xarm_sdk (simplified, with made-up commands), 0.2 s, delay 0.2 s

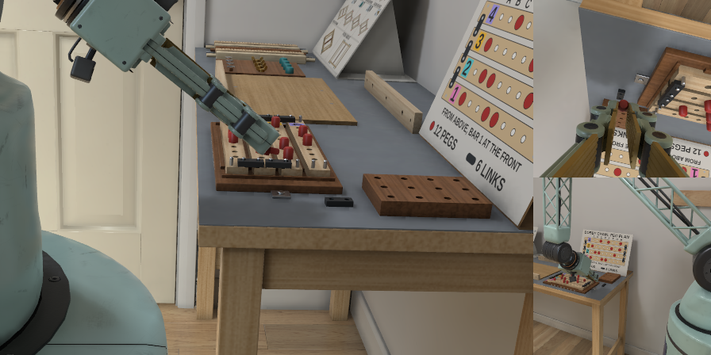R 593 -237 91, -2 -79 -61, 100 4 -8, 12. Camera -285 -147 327, 94 -12 -32, -10 -99 6
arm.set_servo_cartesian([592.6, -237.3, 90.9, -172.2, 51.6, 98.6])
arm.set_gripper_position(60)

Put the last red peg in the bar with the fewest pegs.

arm.set_servo_cartesian([616.5, -265.1, 92.5, -167.9, 32.3, 97.1])
arm.set_gripper_position(0)
